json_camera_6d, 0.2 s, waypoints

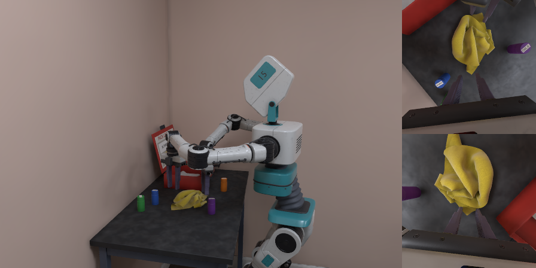R 23 321 1640, -1 98 18, -31 -17 93, 39. L -141 267 1503, -1 98 19, 82 11 -56, 39. Base. Camera 669, 0 -98 -19
{"right": {"position": [0.023, 0.321, 1.640], "rotation": [-0.949, 0.045, -0.311, -0.314, -0.173, 0.934], "gripper": 0.039}, "left": {"position": [-0.141, 0.267, 1.503], "rotation": [0.570, -0.154, 0.807, 0.822, 0.114, -0.558], "gripper": 0.039}, "base": [0.000, 0.000, 0.000]}

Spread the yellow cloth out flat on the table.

{"right": {"position": [0.024, 0.343, 1.645], "rotation": [-0.950, 0.051, -0.309, -0.313, -0.177, 0.933], "gripper": 0.039}, "left": {"position": [-0.141, 0.267, 1.503], "rotation": [0.570, -0.155, 0.807, 0.822, 0.114, -0.558], "gripper": 0.039}, "base": [0.000, 0.000, 0.000]}
